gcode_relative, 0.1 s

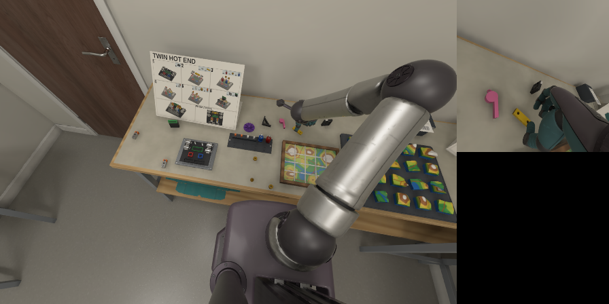R 581 -103 43, -6 -8 -99, 84 -55 -1, 15, tips 17 26 107, 17 68 108, 6 43 74, -10 40 66, -21 39 60. Base. Camera 6 162 791, 46 7 -88, 14 -99 0

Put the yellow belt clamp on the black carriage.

G91 G1 X-0.2 Y-0.2 Z-2.7 A0.0 B0.0 C0.0 S14.9
